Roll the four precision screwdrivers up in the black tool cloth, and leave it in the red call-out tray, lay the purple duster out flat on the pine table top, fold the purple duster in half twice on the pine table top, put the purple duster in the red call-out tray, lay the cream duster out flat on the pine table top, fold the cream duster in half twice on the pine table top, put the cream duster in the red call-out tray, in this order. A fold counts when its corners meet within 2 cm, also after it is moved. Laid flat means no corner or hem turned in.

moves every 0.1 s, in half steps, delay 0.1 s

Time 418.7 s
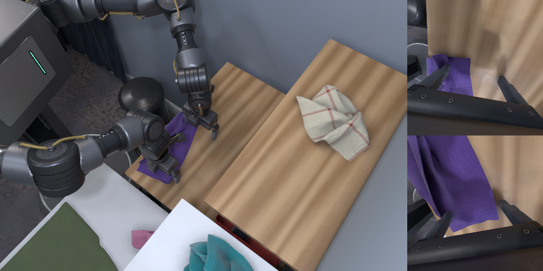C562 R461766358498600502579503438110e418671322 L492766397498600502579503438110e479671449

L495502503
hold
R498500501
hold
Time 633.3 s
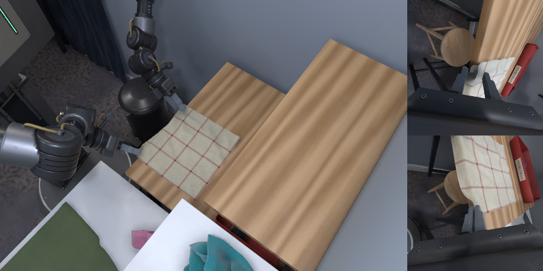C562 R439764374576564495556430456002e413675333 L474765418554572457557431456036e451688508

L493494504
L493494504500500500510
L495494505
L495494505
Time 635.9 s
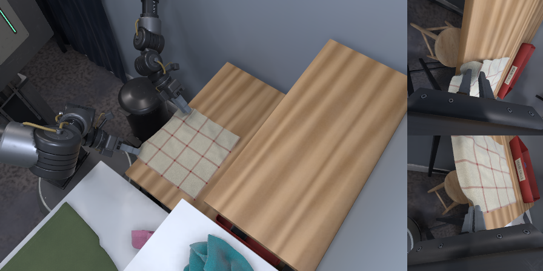C562 R439764374576564495556430456002e413675333 L482763413555572457556430456010e454686504

L518510486500500500497
L518510486
L513506491501500502497
hold
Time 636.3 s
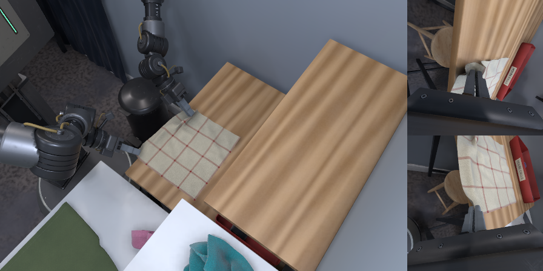C562 R439764374576564495556430456002e413675333 L484764410555572457556430456000e455687502

hold
hold
hold
L493502504
L487502509
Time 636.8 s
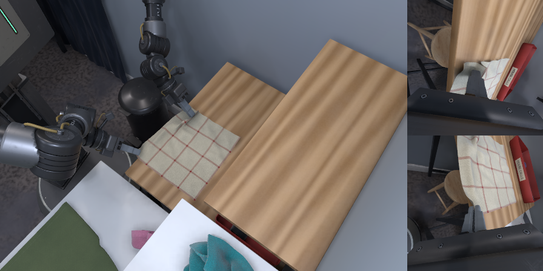C562 R439764374576564495556430456002e413675333 L485764410555572458557431456000e456686501

L484502513
L486504513
L487504511498502500500
L487502509
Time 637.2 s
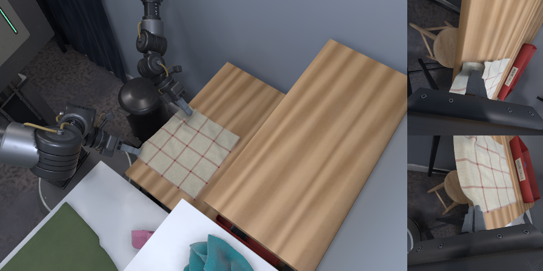C562 R439764374576564495556430456002e413675333 L482764413555572457556430456000e454687503

L488490507500500500500e502490509
L490476508502500500515
L485470511500500500500
L477476517500500500530
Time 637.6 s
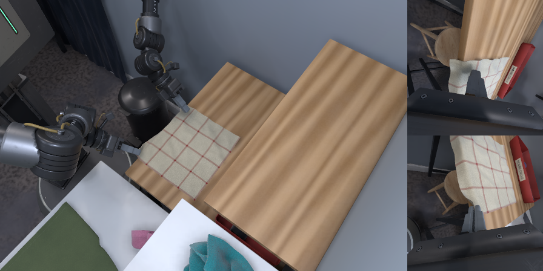C562 R439764374576564495556430456002e413675333 L480761414555572457556430455005e454684506

L470482519
L470484519500500500523
L473494516
L481504512500500500512
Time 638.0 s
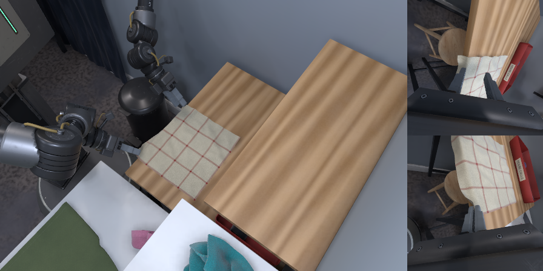C562 R439764374576564495556430456002e413675333 L474758418555572457557431455042e452684510

L485508509
L485508509
L490506506
hold
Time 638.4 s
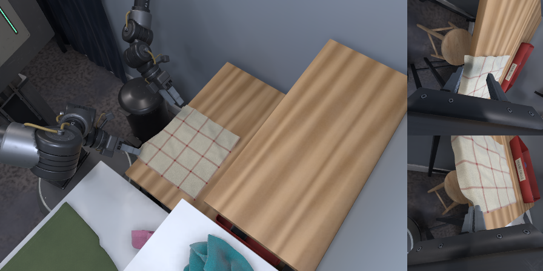C562 R439764374576564495556430456002e413675333 L471759420555572457556431455054e450685511

hold
hold
hold
L510496492500500500494
Re500502492 L522492485
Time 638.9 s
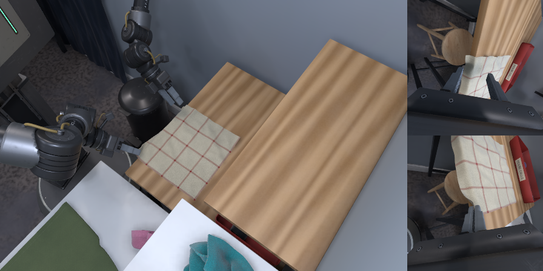C562 R439764374576564495556430456002e413675333 L472759420555572457556431455053e450685511

Re499502487 L530490481500500500494
Re499502487 L530492481500498500494
R498500500502498500500e500496492 L525502484
Re500498492 L521512489500500500494
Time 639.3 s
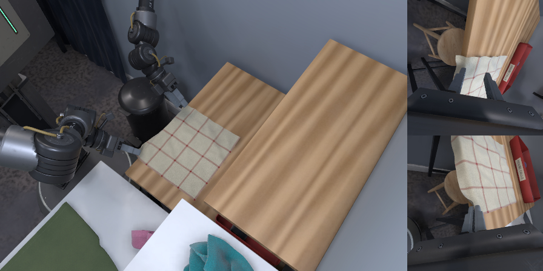C562 R439764374576565495556430456002e413675331 L477758416555572457557430456042e453683509

R500500500 L519516490
Re498502491 L519516488500500500494
L513516491
Re497502489 L505516497500500500494
